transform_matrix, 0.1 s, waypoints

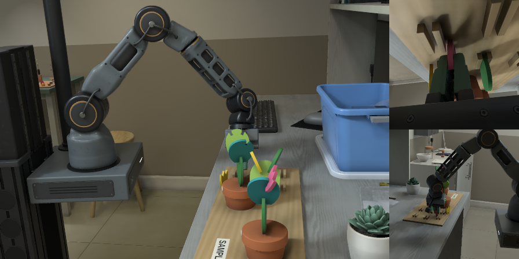R 504 -47 51, -4 -41 -91, 100 -10 0, 6. Base. Camera 424 -1204 498, -4 96 -28, 100 3 -5
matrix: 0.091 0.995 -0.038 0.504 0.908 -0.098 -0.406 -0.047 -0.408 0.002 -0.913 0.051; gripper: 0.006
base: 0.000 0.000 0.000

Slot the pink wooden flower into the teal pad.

matrix: 0.087 0.996 -0.037 0.508 0.910 -0.094 -0.404 -0.054 -0.406 0.002 -0.914 0.083; gripper: 0.000
